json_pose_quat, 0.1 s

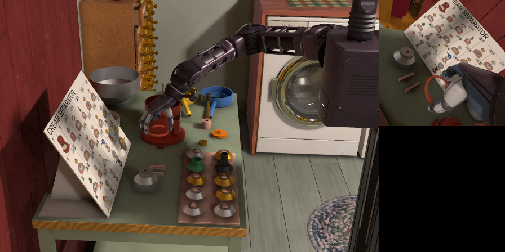R 579 -165 108, 3 1 -100, 94 35 3, 64, tips 13 1 104, 20 78 106, 5 78 105, -8 34 50, -18 33 45. Base. Camera 418 1341 892, 4 -89 -45, -100 -5 2
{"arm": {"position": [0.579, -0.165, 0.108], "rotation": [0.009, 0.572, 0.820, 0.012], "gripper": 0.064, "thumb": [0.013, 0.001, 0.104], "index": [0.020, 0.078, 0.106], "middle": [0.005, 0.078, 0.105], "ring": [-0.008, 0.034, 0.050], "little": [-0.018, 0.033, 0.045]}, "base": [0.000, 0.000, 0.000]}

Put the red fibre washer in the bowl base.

{"arm": {"position": [0.577, -0.208, 0.147], "rotation": [0.007, 0.572, 0.820, 0.011], "gripper": 0.050, "thumb": [0.013, 0.010, 0.105], "index": [0.020, 0.074, 0.106], "middle": [0.005, 0.072, 0.105], "ring": [-0.008, 0.034, 0.049], "little": [-0.017, 0.034, 0.044]}}
